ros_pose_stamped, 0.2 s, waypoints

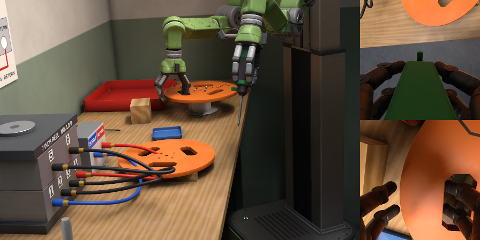R 466 -44 79, 11 0 -99, -99 1 -11, 61, tips 18 -39 147, 18 38 146, -18 38 146, -18 -38 146. L 443 523 251, 31 28 -91, -56 -72 -42, 35, tips 19 25 146, 18 -26 146, -18 -25 146, -18 24 146. Base. Camera 1109 1875 617, -31 -90 -30, -93 35 -7
right_pose: {position: {x: 0.4664, y: -0.0441, z: 0.0785}, orientation: {x: -0.704, y: 0.708, z: -0.040, w: 0.039}}
right_gripper: {position: 0.0608}
right_thumb: {thumb_x: 0.0184, thumb_y: -0.0386, thumb_z: 0.1467}
right_index: {index_x: 0.0184, index_y: 0.0382, index_z: 0.1464}
right_middle: {middle_x: -0.0184, middle_y: 0.0381, middle_z: 0.1464}
right_ring: {ring_x: -0.0184, ring_y: -0.0378, ring_z: 0.1463}
left_pose: {position: {x: 0.4431, y: 0.5234, z: 0.2510}, orientation: {x: -0.920, y: 0.326, z: -0.103, w: 0.191}}
left_gripper: {position: 0.0347}
left_thumb: {thumb_x: 0.0186, thumb_y: 0.0247, thumb_z: 0.1460}
left_index: {index_x: 0.0184, index_y: -0.0260, index_z: 0.1459}
left_middle: {middle_x: -0.0184, middle_y: -0.0251, middle_z: 0.1458}
left_ring: {ring_x: -0.0184, ring_y: 0.0238, ring_z: 0.1458}
base: {forward: 0.0000, left: 0.0000, turn_left: 0.000}

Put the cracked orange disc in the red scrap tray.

right_pose: {position: {x: 0.4662, y: -0.0440, z: 0.0792}, orientation: {x: -0.701, y: 0.705, z: -0.075, w: 0.076}}
right_gripper: {position: 0.0399}
right_thumb: {thumb_x: 0.0184, thumb_y: -0.0265, thumb_z: 0.1447}
right_index: {index_x: 0.0184, index_y: 0.0206, index_z: 0.1433}
right_middle: {middle_x: -0.0184, middle_y: 0.0205, middle_z: 0.1433}
right_ring: {ring_x: -0.0184, ring_y: -0.0201, ring_z: 0.1433}
left_pose: {position: {x: 0.4427, y: 0.5232, z: 0.2520}, orientation: {x: -0.920, y: 0.325, z: -0.103, w: 0.191}}
left_gripper: {position: 0.0201}
left_thumb: {thumb_x: 0.0179, thumb_y: -0.0111, thumb_z: 0.1281}
left_index: {index_x: 0.0184, index_y: 0.0227, index_z: 0.1171}
left_middle: {middle_x: -0.0184, middle_y: 0.0232, middle_z: 0.1172}
left_ring: {ring_x: -0.0184, ring_y: -0.0227, ring_z: 0.1180}
base: {forward: -0.0001, left: 0.0003, turn_left: 0.000}
